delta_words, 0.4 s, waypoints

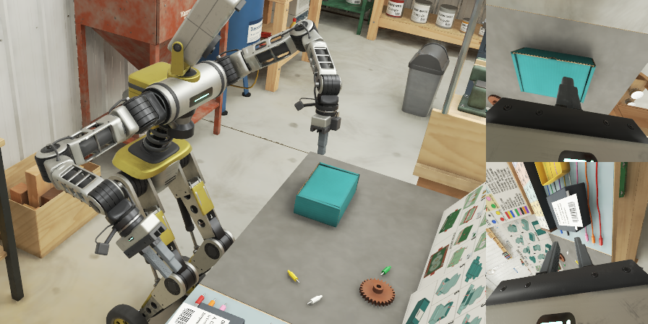R -81 861 927, 71 63 -32, -55 78 31, 29. L 323 873 1515, 4 99 -15, 51 11 85, 0. Base. Camera 1020, 5 53 85, 100 -9 0

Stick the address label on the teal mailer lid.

R left 19 up 1 near 31 tipnear 3 ccw 3 L right 0 open 1 B500500500
